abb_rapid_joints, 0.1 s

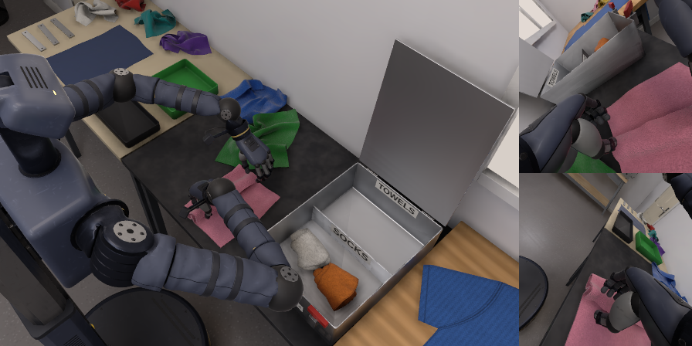R joints 58 45 -87 121 64 -48 -7, 365 -40 874, 0 0 -100, 12 99 0, 32, tips 15 23 124, 21 71 125, 4 71 125, -12 71 122, -27 72 110. L joints 70 16 -88 70 97 -49 -41, 559 -44 873, 0 0 -100, -8 100 0, 33, tips 15 -23 125, 21 -70 125, 4 -71 125, -13 -71 122, -28 -73 109. Torso joints 737. Base. Camera -37 -738 2062, 41 46 -79, 73 -68 -1
T_ROB_R: MoveAbsJ [57.8,44.6,-87.2,121.3,64.3,-48.3,-7.3], vmax, fine, tool0;
T_ROB_R: g_MoveTo 32.4;
T_ROB_R: Set_thumb [15.1,23.3,124.1];
T_ROB_R: Set_index [21.2,70.6,125.1];
T_ROB_R: Set_middle [3.9,70.8,125.0];
T_ROB_R: Set_ring [-12.4,70.7,121.5];
T_ROB_R: Set_little [-27.3,72.3,109.6];
T_ROB_L: MoveAbsJ [69.9,16.2,-87.9,69.7,96.8,-49.5,-41.2], vmax, fine, tool0;
T_ROB_L: g_MoveTo 32.6;
T_ROB_L: Set_thumb [15.1,-23.0,124.6];
T_ROB_L: Set_index [20.9,-70.3,125.1];
T_ROB_L: Set_middle [4.1,-70.9,125.0];
T_ROB_L: Set_ring [-12.7,-70.6,121.8];
T_ROB_L: Set_little [-27.7,-72.7,108.9];
Set_torso [736.9];
Set_base [0.0,0.0,0.0];

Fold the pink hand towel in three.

T_ROB_R: MoveAbsJ [56.7,48.5,-87.7,121.2,66.2,-45.8,-11.8], vmax, fine, tool0;
T_ROB_R: g_MoveTo 32.5;
T_ROB_R: Set_thumb [15.2,23.0,124.1];
T_ROB_R: Set_index [21.4,69.8,125.1];
T_ROB_R: Set_middle [3.9,71.1,125.2];
T_ROB_R: Set_ring [-12.4,70.4,121.5];
T_ROB_R: Set_little [-27.2,72.2,109.6];
T_ROB_L: MoveAbsJ [69.0,12.8,-88.0,66.4,95.9,-48.7,-41.1], vmax, fine, tool0;
T_ROB_L: g_MoveTo 32.5;
T_ROB_L: Set_thumb [15.3,-23.1,124.6];
T_ROB_L: Set_index [20.9,-70.3,125.0];
T_ROB_L: Set_middle [4.1,-70.8,125.0];
T_ROB_L: Set_ring [-12.7,-70.3,121.8];
T_ROB_L: Set_little [-27.6,-72.3,108.7];
Set_base [-0.2,0.0,0.0];
